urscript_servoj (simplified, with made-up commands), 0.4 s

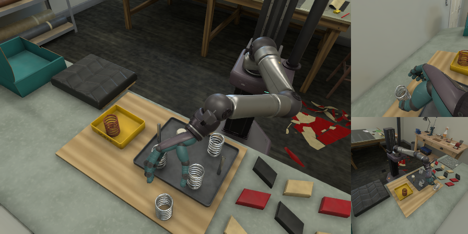R joints -25 91 -115 64 114 53 52, 839 -96 121, 74 24 -63, 31 -95 0, 72, tips 15 3 125, 21 90 126, 4 90 125, -12 90 122, -27 93 108. Torso joints 565. Base. Camera 1114 38 689, -63 -27 -73, -43 90 4
servoj([-0.4409, 1.5906, -2.0001, 1.1167, 1.9817, 0.9171, 0.9117])
rq_move(64)
set_thumb([0.015, 0.003, 0.125])
set_index([0.021, 0.090, 0.126])
set_middle([0.004, 0.090, 0.125])
set_ring([-0.012, 0.090, 0.122])
set_little([-0.027, 0.093, 0.108])
set_torso([0.565])
set_base([0.000, 0.000, 0.0000])

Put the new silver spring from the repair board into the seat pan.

servoj([-0.4093, 1.6387, -1.9787, 1.0084, 1.9598, 0.8349, 1.0064])
rq_move(96)
set_thumb([0.015, 0.011, 0.125])
set_index([0.021, 0.084, 0.126])
set_middle([0.004, 0.084, 0.125])
set_ring([-0.012, 0.084, 0.122])
set_little([-0.027, 0.086, 0.109])
set_torso([0.566])
